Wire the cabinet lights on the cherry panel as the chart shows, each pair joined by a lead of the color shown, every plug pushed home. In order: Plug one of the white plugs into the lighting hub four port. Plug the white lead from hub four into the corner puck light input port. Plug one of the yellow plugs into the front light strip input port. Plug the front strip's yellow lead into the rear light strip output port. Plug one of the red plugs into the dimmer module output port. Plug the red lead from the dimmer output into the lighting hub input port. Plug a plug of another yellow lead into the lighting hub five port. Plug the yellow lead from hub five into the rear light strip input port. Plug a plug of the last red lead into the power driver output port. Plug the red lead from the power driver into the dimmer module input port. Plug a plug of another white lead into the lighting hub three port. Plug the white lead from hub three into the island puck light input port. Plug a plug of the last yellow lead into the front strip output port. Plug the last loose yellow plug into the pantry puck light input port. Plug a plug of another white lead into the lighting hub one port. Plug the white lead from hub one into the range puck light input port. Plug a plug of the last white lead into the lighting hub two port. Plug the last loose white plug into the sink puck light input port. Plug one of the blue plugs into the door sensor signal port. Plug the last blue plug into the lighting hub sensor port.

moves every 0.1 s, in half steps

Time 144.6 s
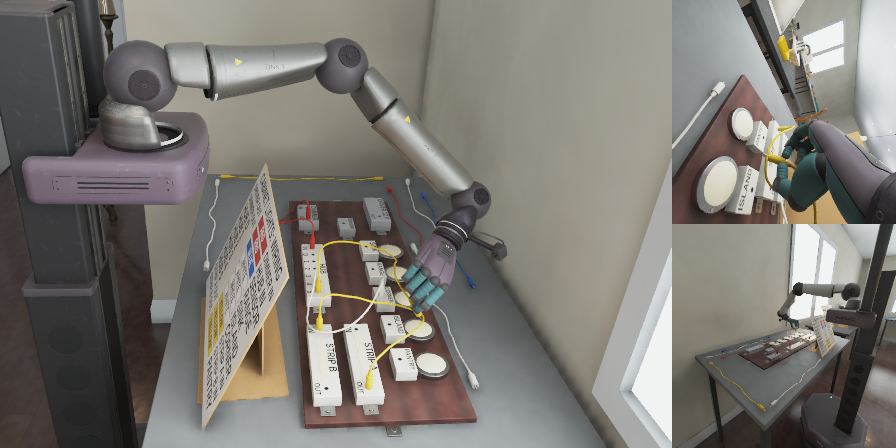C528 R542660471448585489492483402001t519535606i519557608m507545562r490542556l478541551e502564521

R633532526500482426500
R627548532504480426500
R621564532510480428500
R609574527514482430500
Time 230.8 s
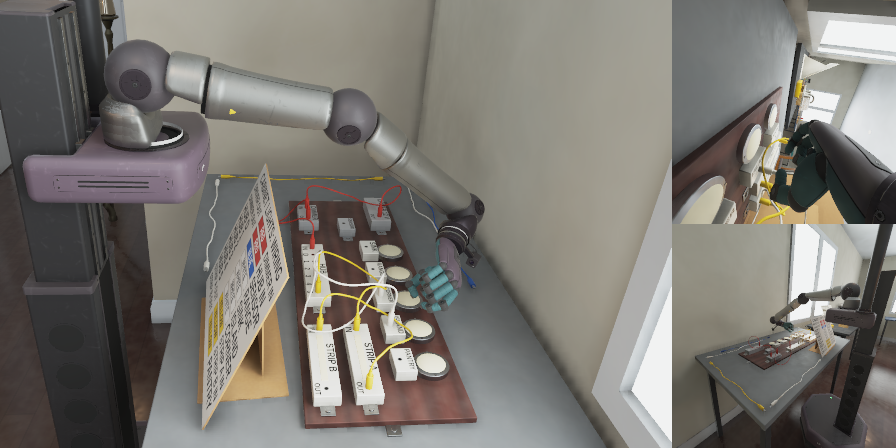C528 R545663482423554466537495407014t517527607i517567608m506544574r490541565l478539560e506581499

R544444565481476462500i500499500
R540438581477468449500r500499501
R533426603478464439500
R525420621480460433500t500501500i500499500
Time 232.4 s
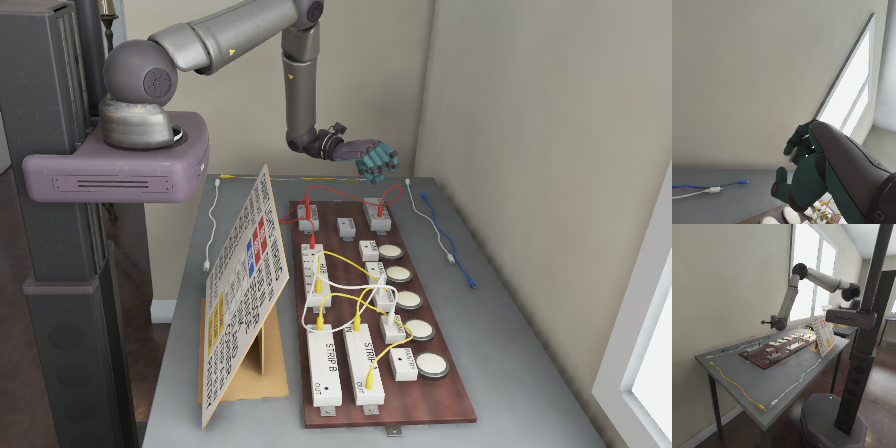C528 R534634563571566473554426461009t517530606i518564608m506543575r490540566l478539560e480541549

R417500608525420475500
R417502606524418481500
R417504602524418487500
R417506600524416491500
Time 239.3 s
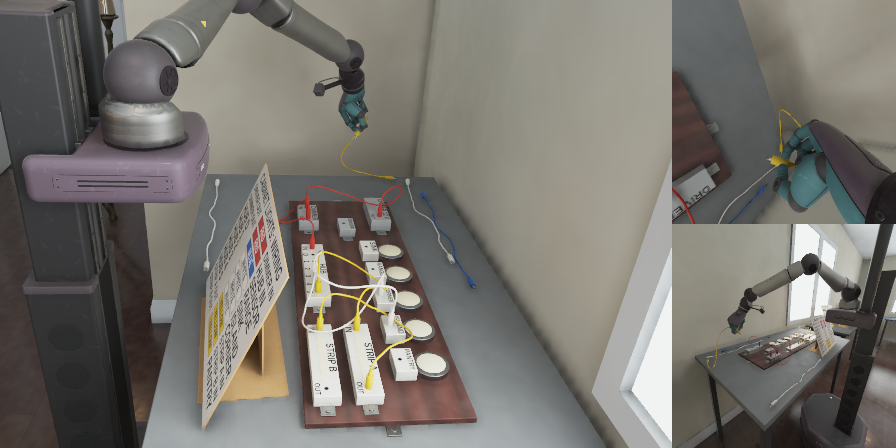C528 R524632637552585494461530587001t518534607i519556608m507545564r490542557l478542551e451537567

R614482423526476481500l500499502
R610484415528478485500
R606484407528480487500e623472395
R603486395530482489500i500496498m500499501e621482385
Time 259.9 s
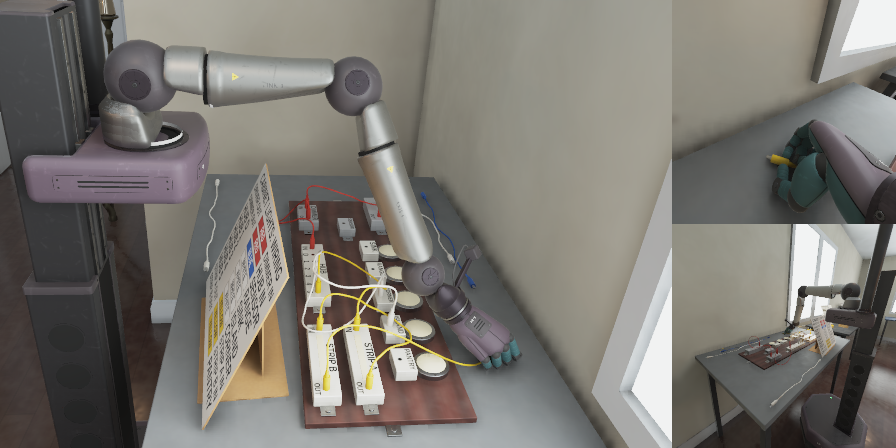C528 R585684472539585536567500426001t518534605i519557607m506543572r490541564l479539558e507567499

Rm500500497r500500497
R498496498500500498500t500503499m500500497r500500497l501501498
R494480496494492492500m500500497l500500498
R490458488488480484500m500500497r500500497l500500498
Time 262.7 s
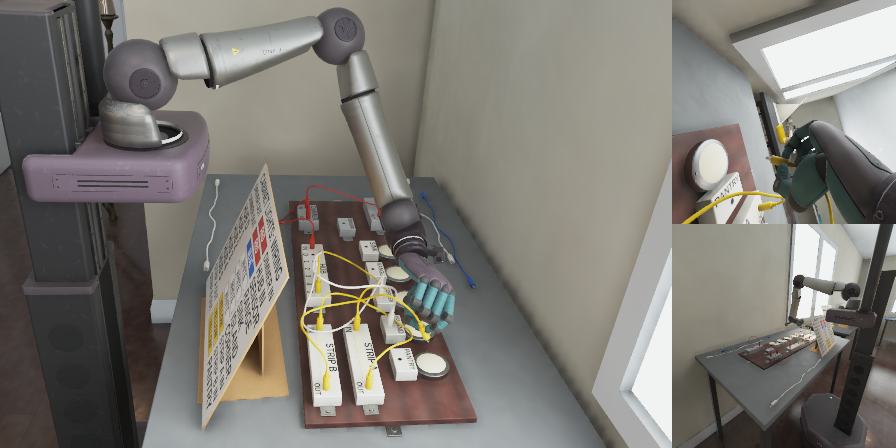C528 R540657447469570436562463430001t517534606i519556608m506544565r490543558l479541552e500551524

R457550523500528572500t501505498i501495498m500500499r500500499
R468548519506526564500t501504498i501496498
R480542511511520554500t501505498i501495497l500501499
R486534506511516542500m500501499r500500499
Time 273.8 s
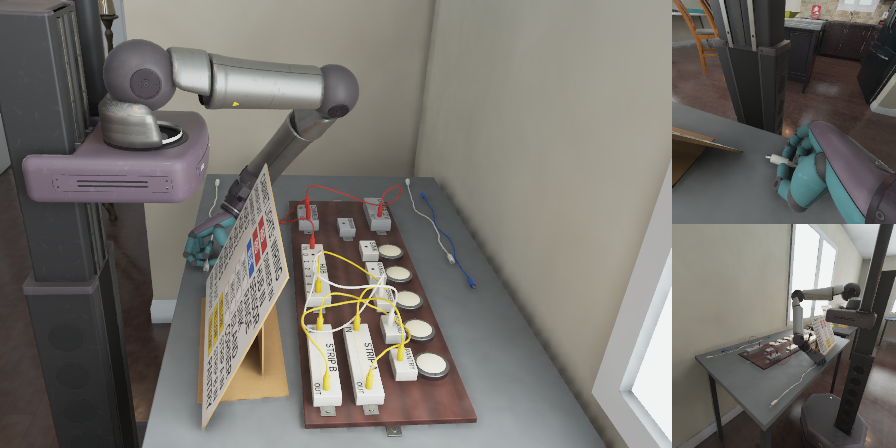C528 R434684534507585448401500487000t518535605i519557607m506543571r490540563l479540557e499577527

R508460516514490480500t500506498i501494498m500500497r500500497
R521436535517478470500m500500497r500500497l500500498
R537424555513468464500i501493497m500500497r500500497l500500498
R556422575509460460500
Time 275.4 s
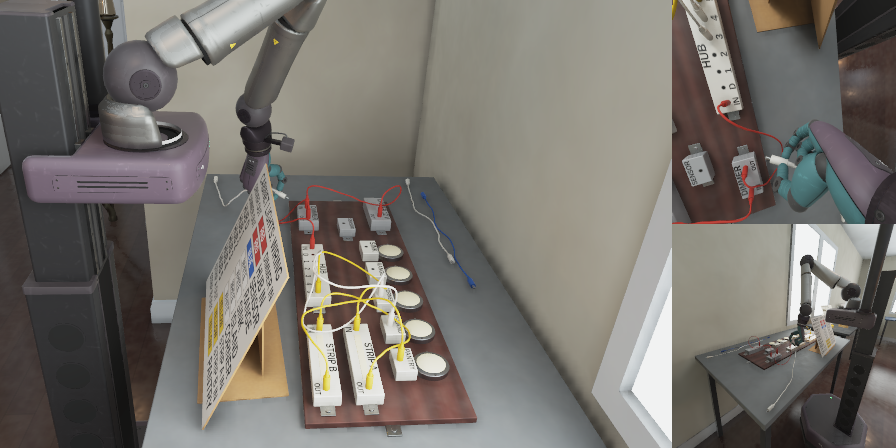C528 R472651571543565562452575455001t518535606i519556608m506545562r490543556l478542551e490521519

R562468504532434513500
R560472499524440515500e446434515
R558472497518444516500e437444548
R560472490511444520500e445464559
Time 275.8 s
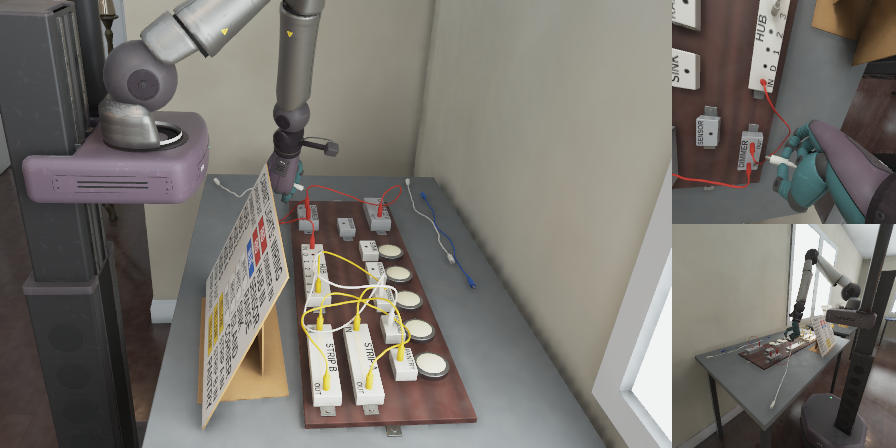C528 R481647572513556582462579452001t518535606i519556608m506545562r490543556l478542551e484512516

R563472478503442524500
R565476460493438528500
R565482444483434532500
R558492425471432533500
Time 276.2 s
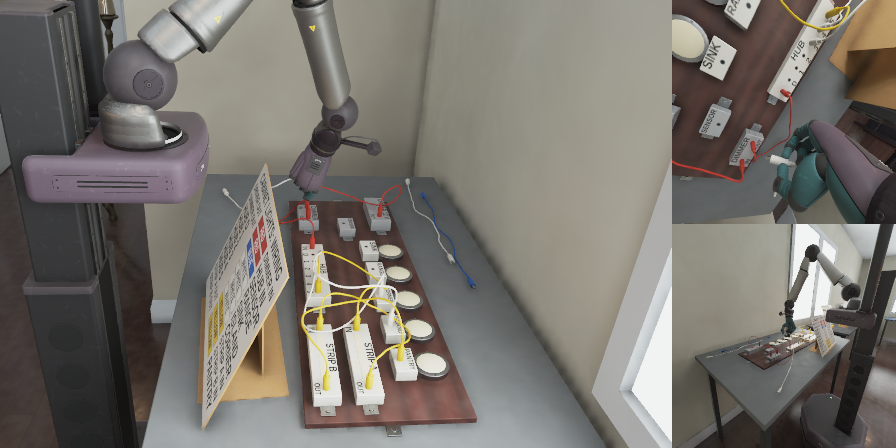C528 R491643568477556580470574440001t518535606i519556608m506545562r490543556l478542551e479511524

R548500411463432533500
R532514403455432531500
R518524402451434531500
R504536408447436529500
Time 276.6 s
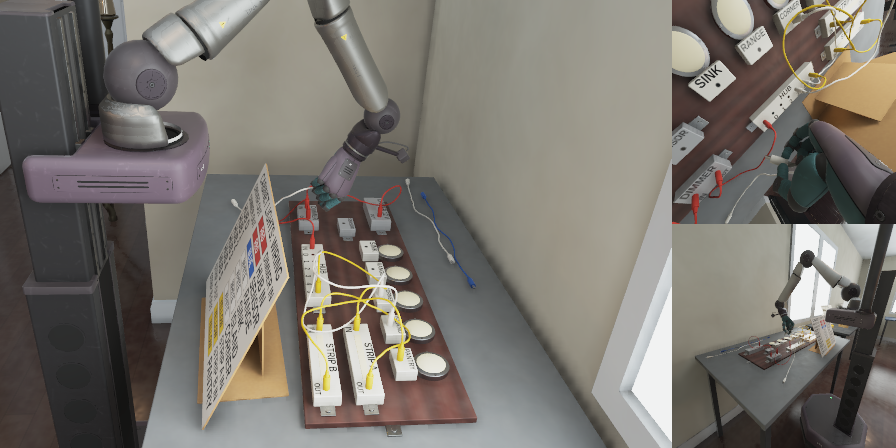C528 R496645552441563550486553417001t518535606i519556608m506545562r490543556l478542550e483521532

R496544416445438529500
R488556424443438527500
R484566432441440525500
R483572446441448521500
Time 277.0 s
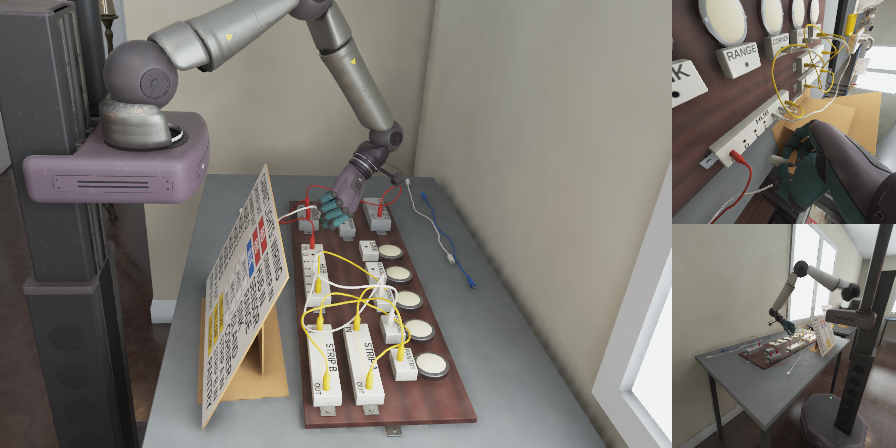C528 R495653537421561506511524404001t518535606i519556608m506545562r490543556l478542550e484538544

R483572460446456515500
R485566474454466509500
R488554484462474505500
R492536490474482501500
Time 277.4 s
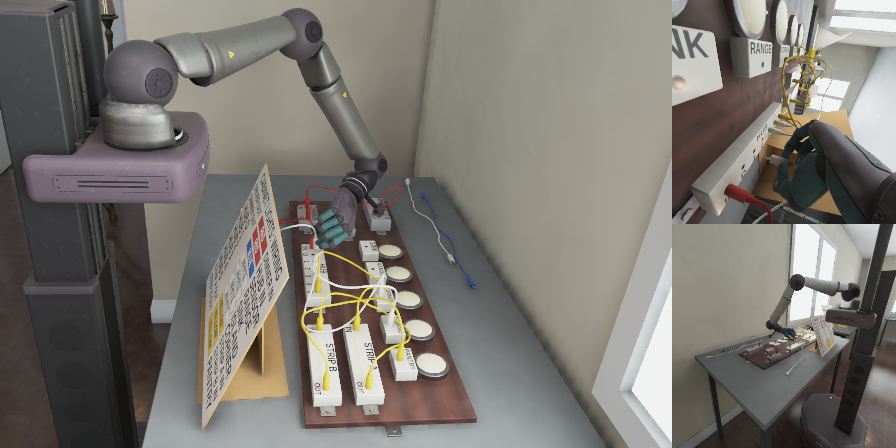C528 R493663531419553473531499405001t518535606i519556608m506545562r490543556l478542550e480558554

hold
R496508496
hold
hold
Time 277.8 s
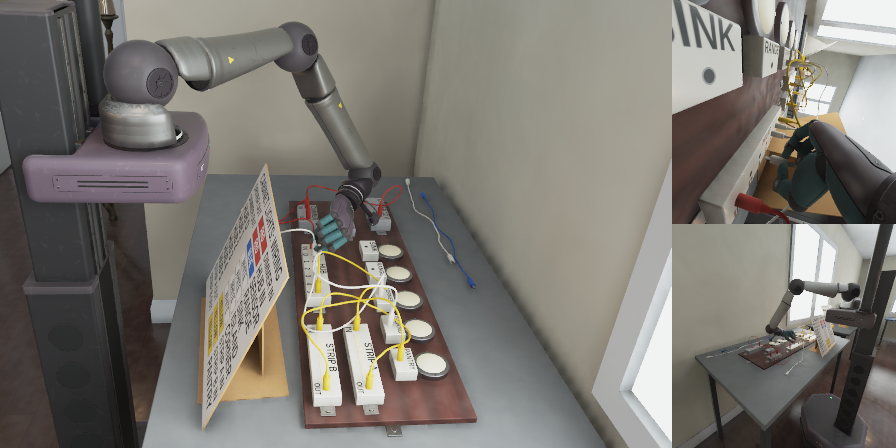C528 R493665530421551466535493407001t518535606i519556608m506545562r490543556l478542550e478563556

hold
R498504498504500502500
R498510498506500504500
R498514498
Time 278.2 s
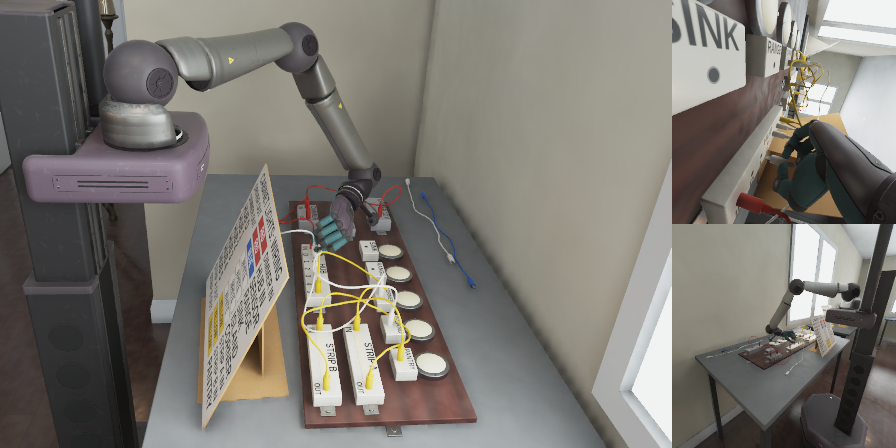C528 R493666530420551467535495407001t518535606i519556608m506545562r490543556l478542550e479564556

R498514498
R498510498
hold
hold
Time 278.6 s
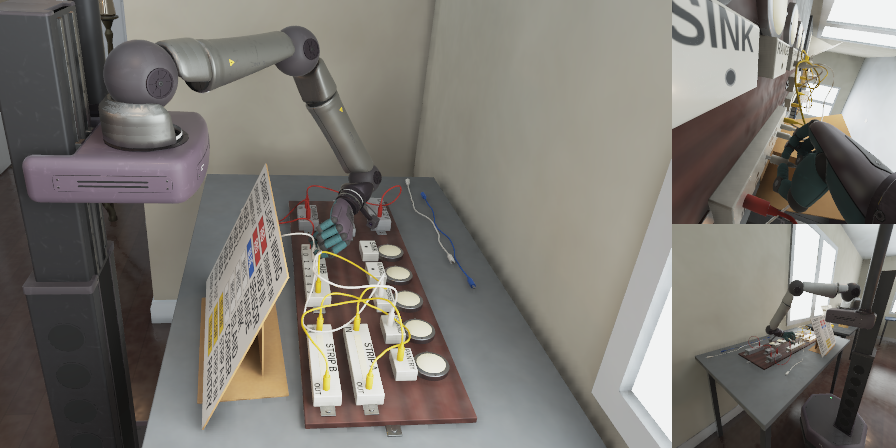C528 R493668530420550467535496407001t518535606i519556608m506545562r490543556l478542550e479565555

hold
R498502500t502509496i502491495m500500501r500500501l500500501
Rt503516491i503485490m500499502r500499501
R498504500t504523486i504479484
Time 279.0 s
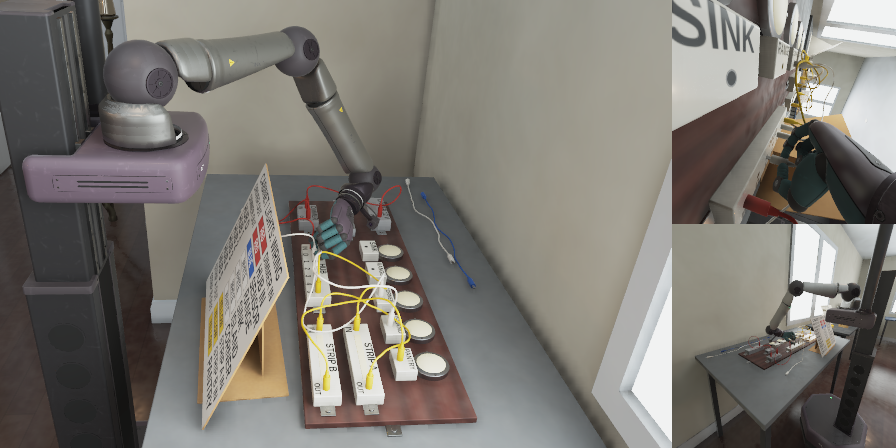C528 R493668530420550467535496407001t518535606i520556608m506545563r490543556l478542551e479565555

R498506500t503523485m500499500
R498506500t504523485i505478484m500501499r500501499
R498506498
hold
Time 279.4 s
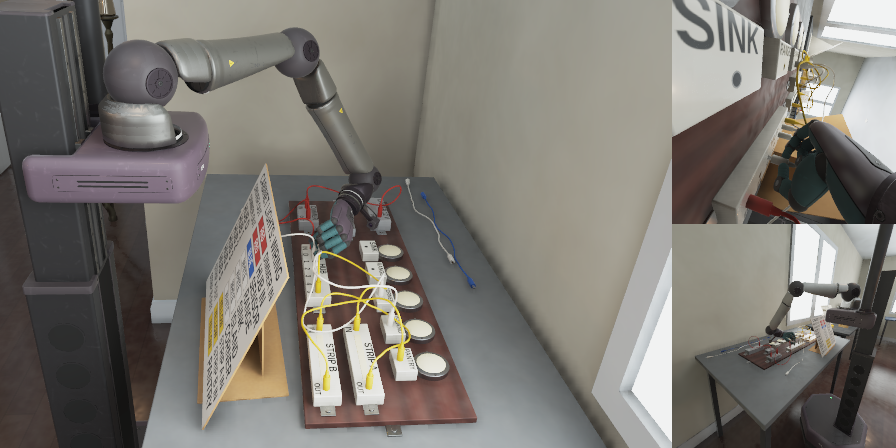C528 R493669530420550467535496407000t517536606i518556609m506545563r490543556l478542551e479566555

hold
hold
R498508500
R498514500
R498516500
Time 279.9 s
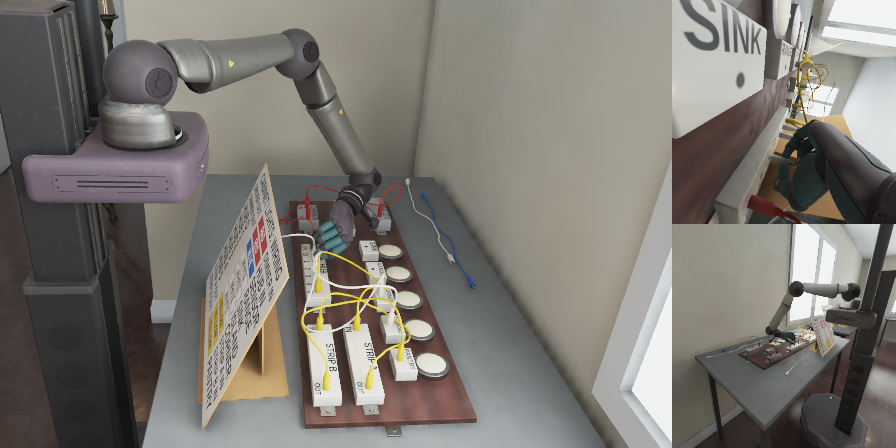C528 R493669530420550467535496407000t517536606i518556609m506545563r490543556l478542551e479567555

R498518500
R498516500
R498512500
hold
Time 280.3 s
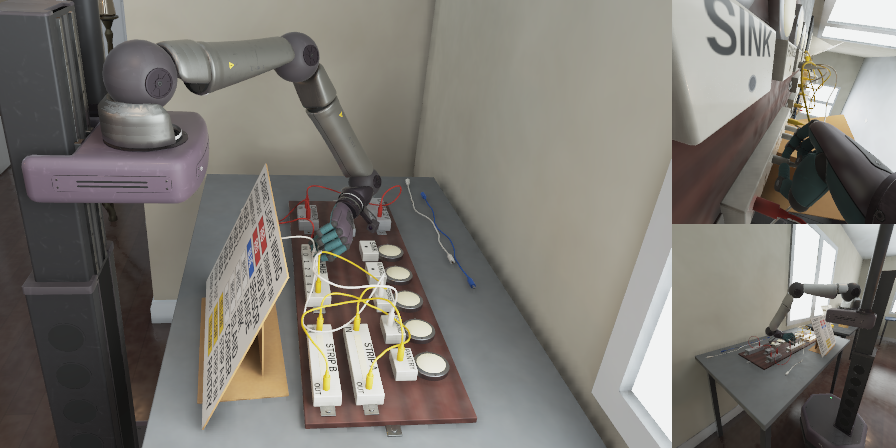C528 R493671530420550467535496407000t516536606i518557609m506545563r490543556l478542551e480568555

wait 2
R498504500t503512493i503487492
R498500498t501500500i500499500
R498498498t500498500i500502500
R500496500t500495501i499504500
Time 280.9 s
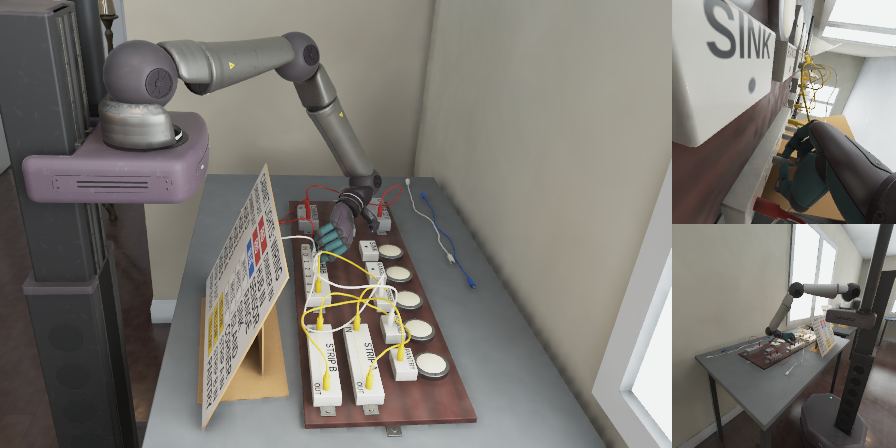C528 R493671531420550468535496407001t516535606i518558609m506545563r490543556l478542551e480568555

R516488502t500490501i499511499m500499503r500499502l500499501
R538476507t501491501i499511498m500499506r500500504l501497503
R566462514t501496500i499506499r500499504l500499503
R582452518502500500500m500500506r500497504l501499506
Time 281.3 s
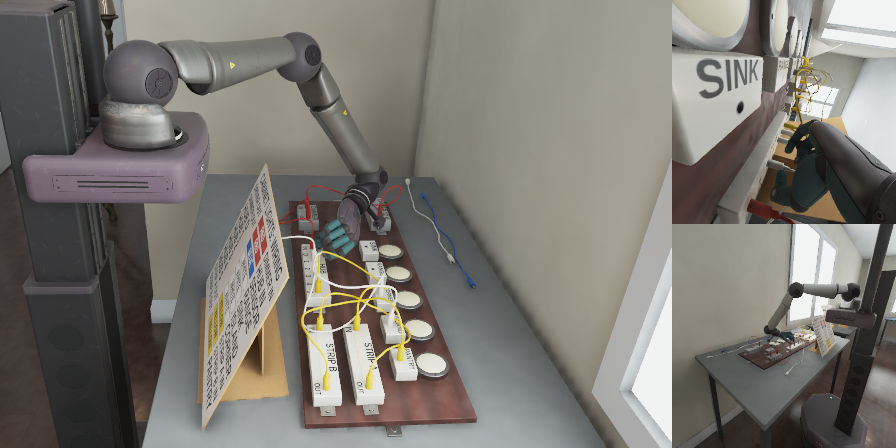C528 R498668532420550467535496407016t516526607i517568608m506544568r490543559l478540554e481568554

R571446522514496500500i500498500m500499505r500497504
R551444525528490501500m500499505r500499504l501499504
R531436531544484501500r500501503
R517430538556478497500r500500502
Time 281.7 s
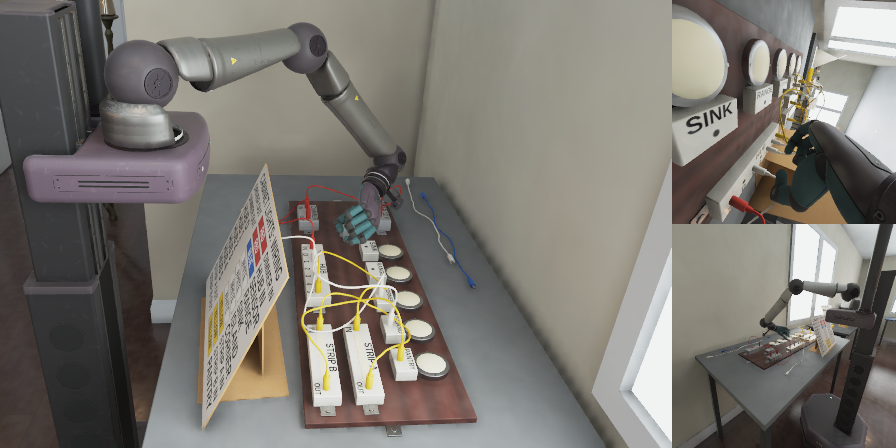C528 R508659536421554471539508408013t517527607i517567608m506543574r490540564l479539559e483560552

R499422550566474494500r500500502
R479420557572474490500t501502500
R450428567578478488500t501504499i501496499m500500499r499500500
R428438572580484488500t500503500i500497500m500501500r500500501
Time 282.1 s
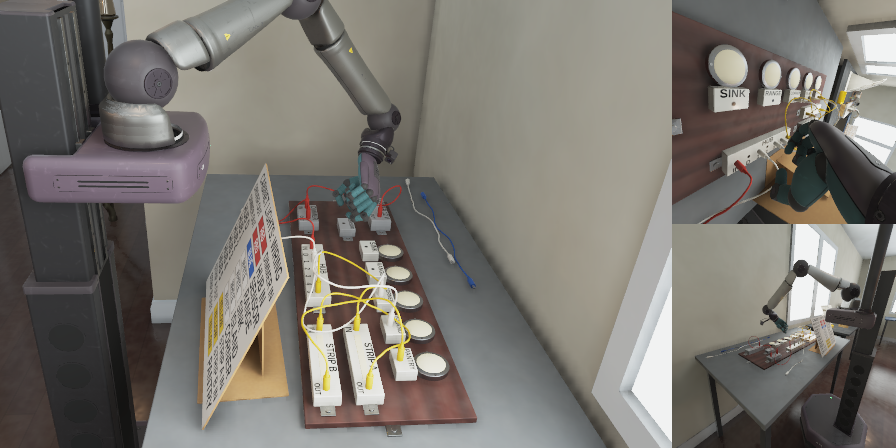C528 R507648546427566484552539424011t517529606i517566608m506543574r490540566l479539559e478533547

R406454578582488486500t500505498i501495498m500500499r500500499
R390468583580492484500t500500501i500500501m500500501r500500501
R380484585577494480500t501502499i501496499m500500499r500500499
R376496585573492476500t500498501i499501501m500500501r500500501
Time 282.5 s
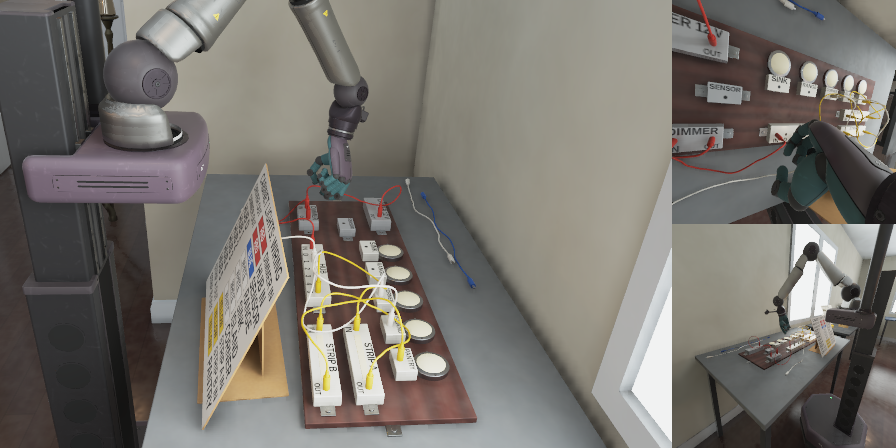C528 R491643560433573511560563451007t518531606i518563607m506543574r490540566l479539559e471511536

R376510585565488474500
R378520585559484471500
R380532585553478467500i500501500
R384542583549474463500
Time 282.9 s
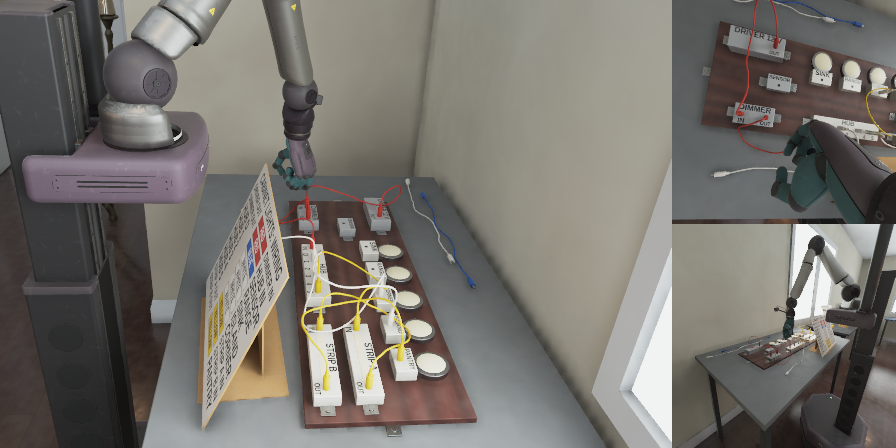C528 R472645575442576531573564479008t517530606i518563608m507543574r490540566l479539559e465506535

R386554581545470459500
R390562577541466453500
R396574567537466445500
R405584558534466439500e322622656
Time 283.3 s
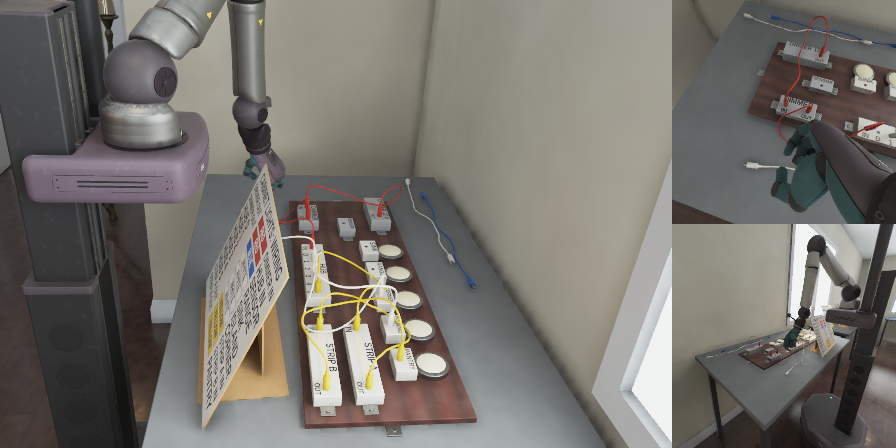C528 R454655589455580540588546507009t517530606i518564608m507543574r490540566l479539559e452515554

R421588544530472437500e313640635
R437588532526478439500e319650606
R457580521521484447500e348640574
R472570513517488458500e379626547
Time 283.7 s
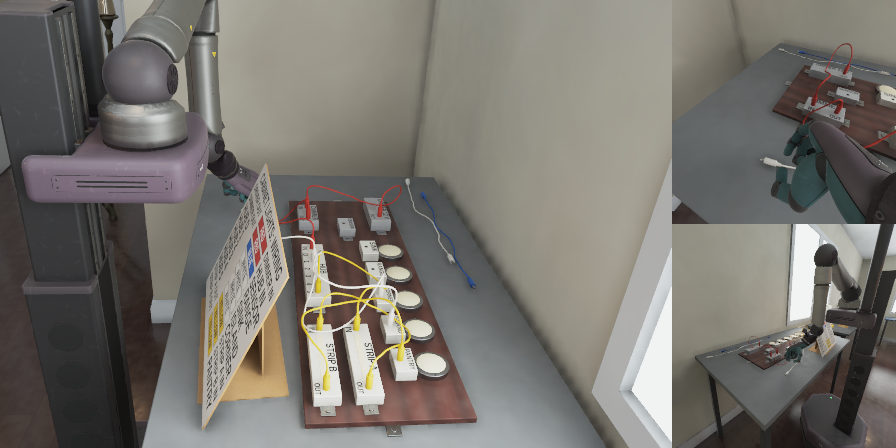C528 R444669596476585547596513525009t517530606i518564608m507543574r490540566l479539559e425536573

R486548508511494472500e421586526
R492528502
hold
hold
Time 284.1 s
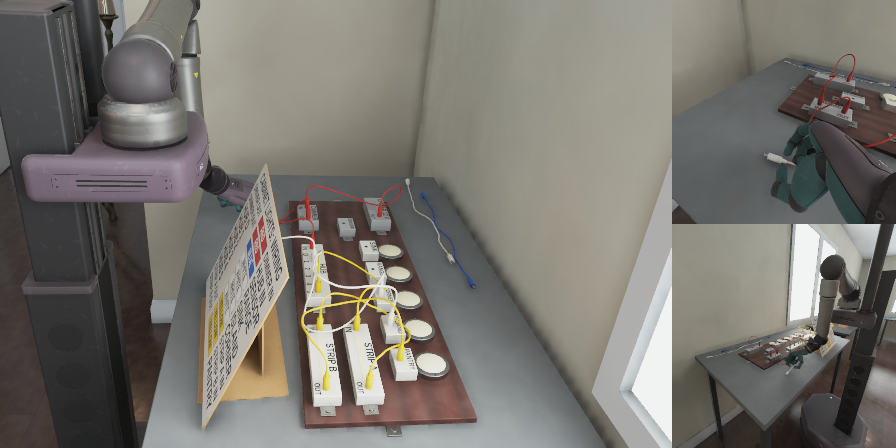C528 R442675597485585550596501528009t517530606i518564608m507543574r490540566l479539559e415547576

hold
hold
R512522518
R523544535502500498500
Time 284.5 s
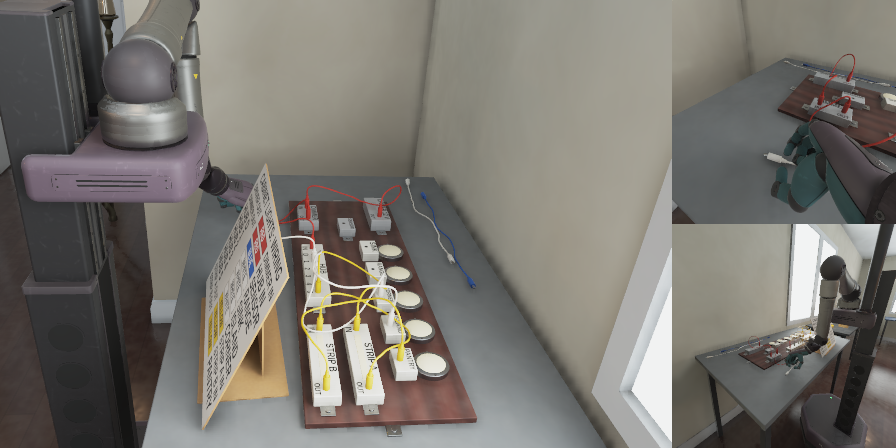C528 R443676598485585551596500528009t517530606i518564608m507543574r490540566l479539559e415548576

R523552535
R515544520t500505500i500495500
R506530506500500500500
R502518500
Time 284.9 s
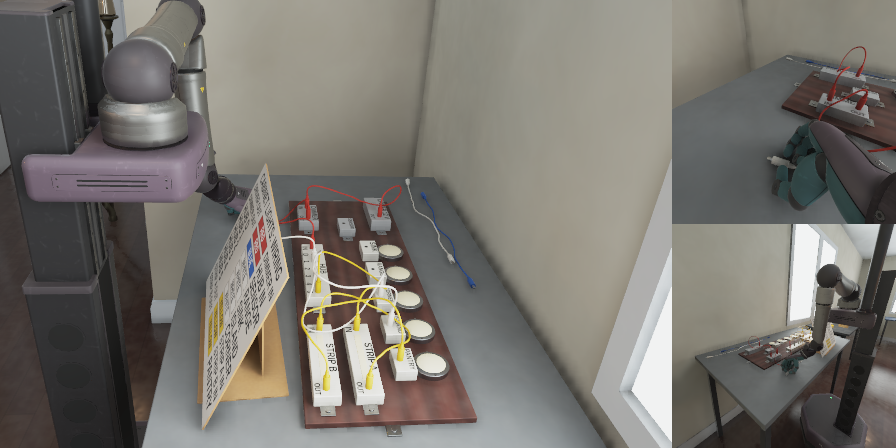C528 R446683602486585551596500528004t517533606i518560608m507543574r490540566l479539559e417555578

R500510498t500502500i501495500
Rt500499500i501495500
Rt500498500i500499500
Rt500502498i500497498m500500499r500500498
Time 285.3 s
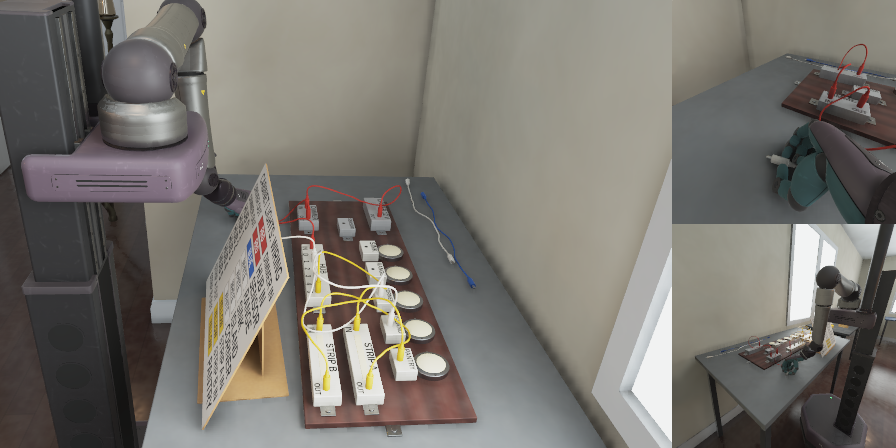C528 R446684602486585551596500528002t518534606i519557608m507543574r490540566l479539559e418556578

Rt500506497i501495497m500500497r500500497l500500498
Ri501494497l501500497
Rm500500497r500500497
Rt500506498i501494498m500500497r500500497l501501497
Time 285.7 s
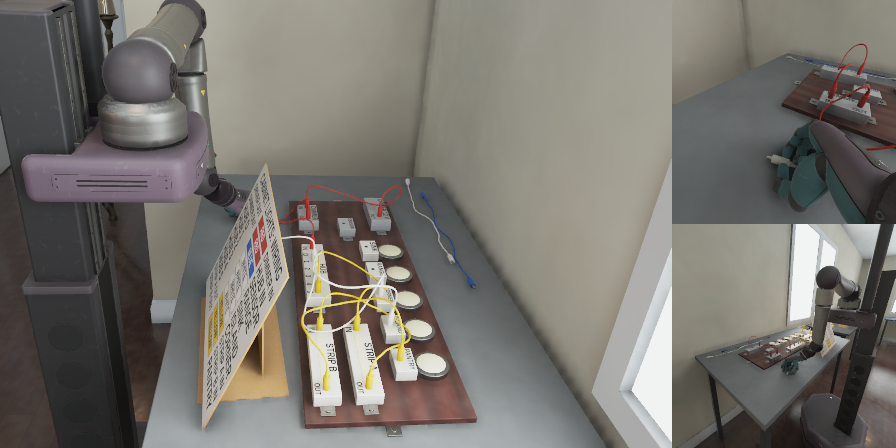C528 R446684602486585551596500528000t518535605i519556607m507543571r490540563l479539557e418557578

R500484494500502492500m500500497r500500497
R502462488500506482500i501494497m500500497r500500497l500500498e456478495
R509434476499514470500t501505498m500500497r500500497l500500498e430460488
R517414462495520460500t501503499i501497498m500500497l500500498e418448482
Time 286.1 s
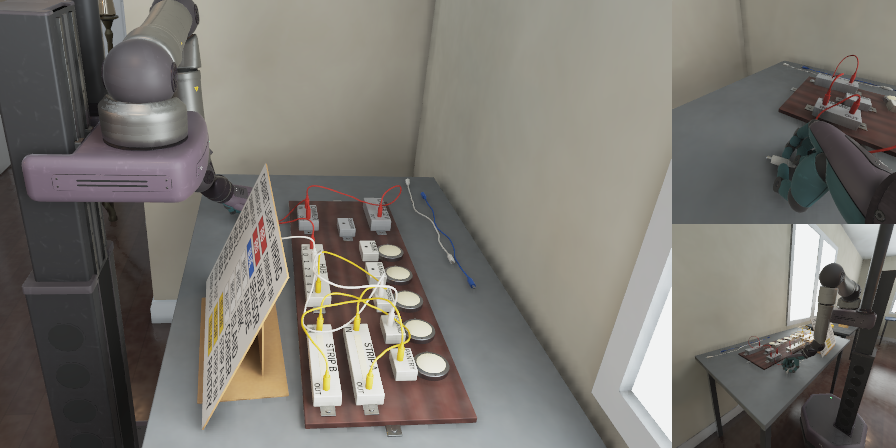C528 R447680601494586551597492525000t517535606i519556608m507544568r490540560l479540554e412554577

R533404449487530456500t501504498i501496498m500500497r500501498l500501498e425436476
R552404439481538456500t500505498m500500497e455432477
R570412432473548459500i500495497m500501498r500501498l500501499e504430482
R584424426465554465500t501506497i501494497m500501498l500501499e536436487
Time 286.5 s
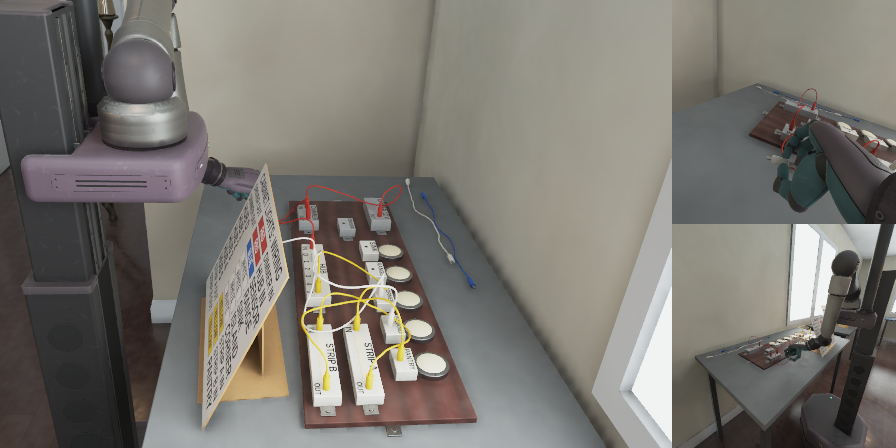C528 R455665592524588542595470509000t517535606i519556608m507544564r491541558l479541552e404543574

R594436426459560473500m500501499r499501499
R600446426456564483500t501507497i502493497
R604456427454568493500r499502499
R608464425454570501500
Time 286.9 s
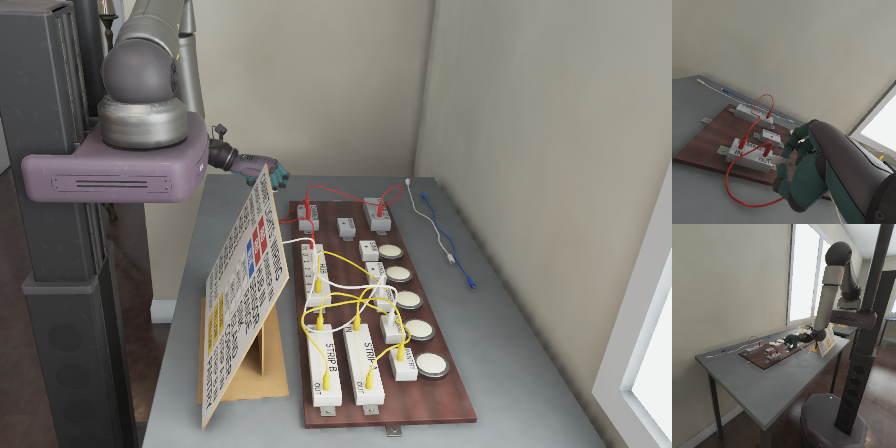C528 R471655579544589510590458485001t518535606i520556608m507545563r490542556l478541551e415534572

R612472423454570509500
R614480421454568515500
R616486419455566523500t500505498i499495497
R616490415459562527500t500503499i499497498
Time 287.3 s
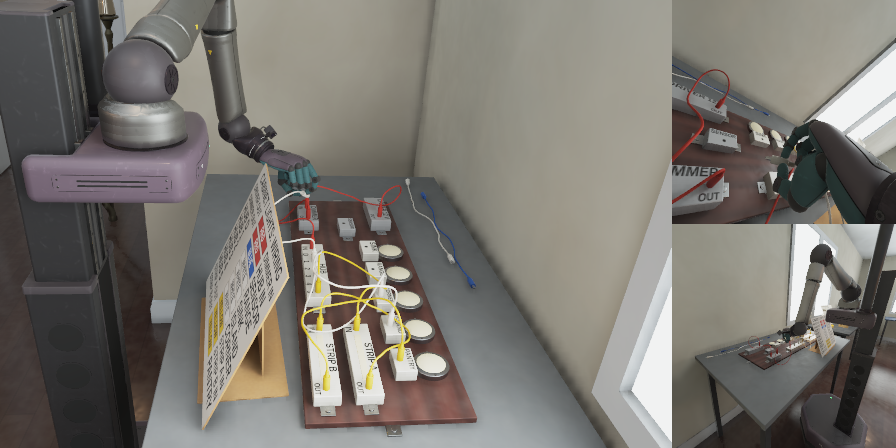C528 R489652566534589471582457463001t518535606i520556608m507545563r490543556l478541551e437532569

R616498409461556533500m500500501r500500501l500500501e643524462
R614504405463552539500m500500502r500499502e637534455
R611512401463544545500l501499502
R607518397463536549500
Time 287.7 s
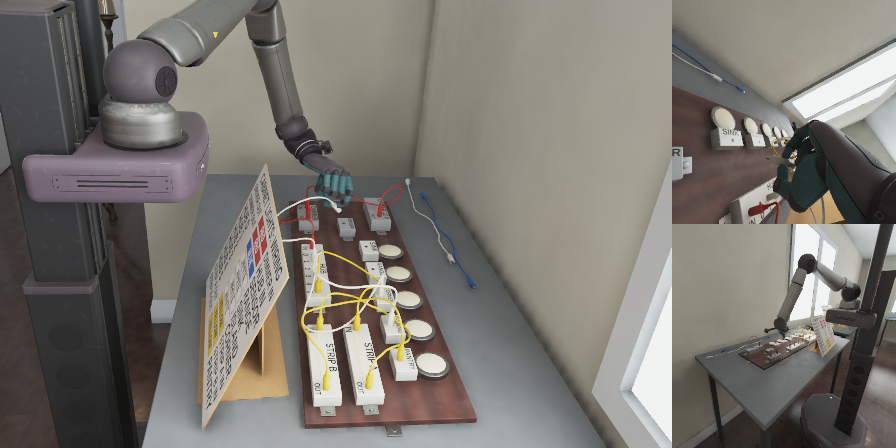C528 R507652550504584446576463447001t518534606i519556608m507545565r490542558l478541552e461537563

R599530394461526555500
R591540392459518559500
R574550404467516559500
R558556421477516557500e577610448
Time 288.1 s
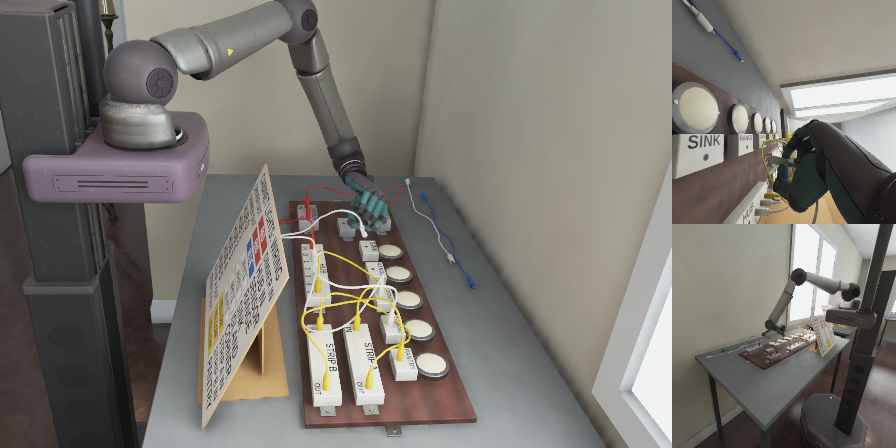C528 R521657533471566430579475444001t518534606i519556608m507545565r490542558l479541553e480551553

R539554443487516550500
R525550461495514540500
R513536476499510526500
hold
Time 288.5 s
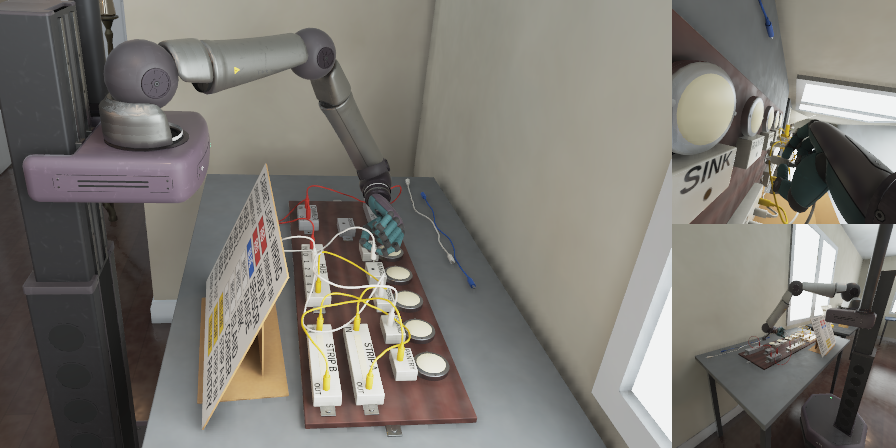C528 R526665526451552430578492438001t518534606i519556608m507545565r490542558l479541553e488565546

hold
hold
hold
R500508498502500504500
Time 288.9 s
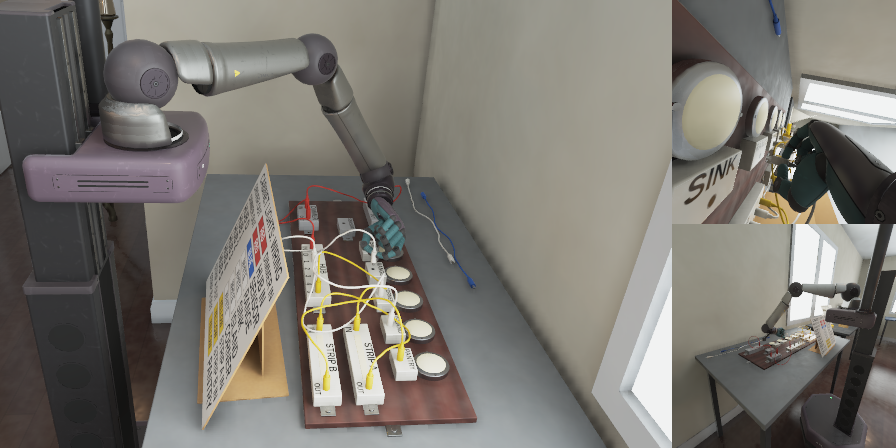C528 R526666525449551431578494437001t518534606i519556608m507545565r490542558l479541553e489567546

R500514498502500506500
R500518498
R500514498
R498510500
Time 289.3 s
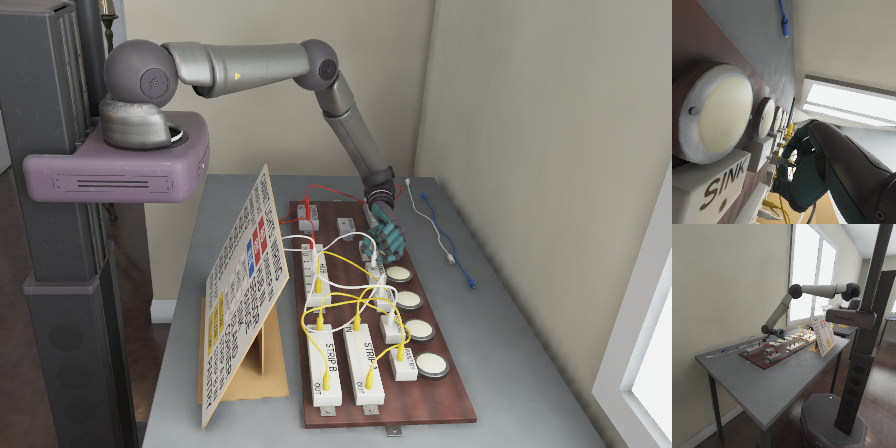C528 R526668525447550431578496437001t517534606i519556608m507545565r490542558l479541553e489570545

R498504500
hold
Rt501505498i501496498m500500501
Ri501495498m499500500l500501499
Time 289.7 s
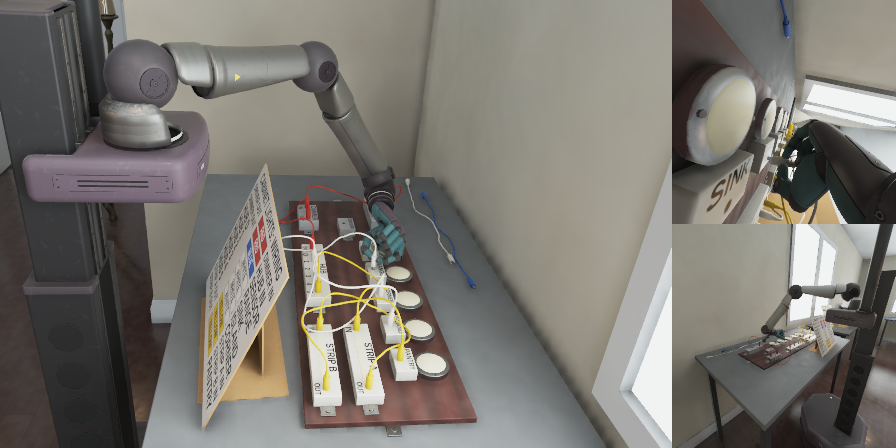C528 R527669526447550431578496437001t517535606i519556608m507545565r490542558l479541553e489570545

Rt501506497m500500499r500501499
Rt502511494i502490494
R498502498t502518490i503483489m501500500
R496504498t503523485i504479484
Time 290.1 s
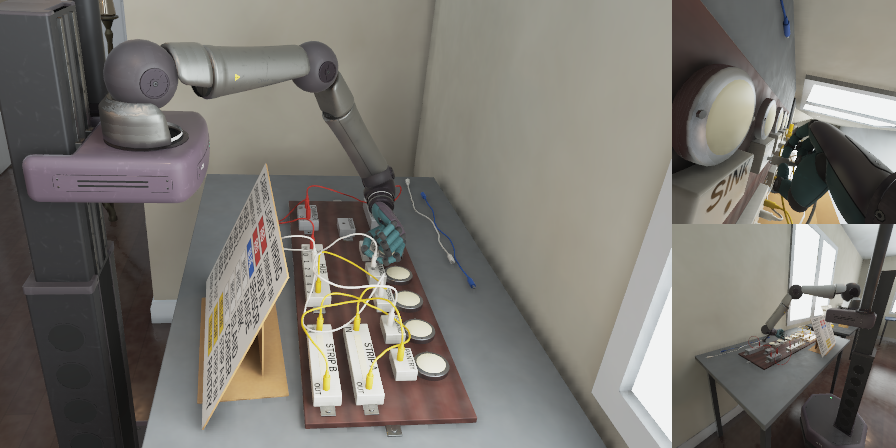C528 R527669526447550431578496437000t517535606i520556608m507545564r490543557l478541552e489570545

Rm500500499r500500499
R496506498i505478483l500500499
R496506498i505478483
R496506498r500501499
